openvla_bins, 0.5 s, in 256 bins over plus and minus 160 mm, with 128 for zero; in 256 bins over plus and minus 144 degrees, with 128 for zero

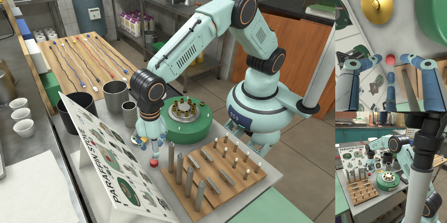R -50 125 728, 1 76 64, 97 15 -19, 46, tips 0 -31 147, 27 15 146, -27 15 146. Base. Camera 627, 0 -77 -64

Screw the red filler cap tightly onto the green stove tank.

130 138 127 128 132 131 82 128 128 128 128 128 128 128 128 128 128 128 128
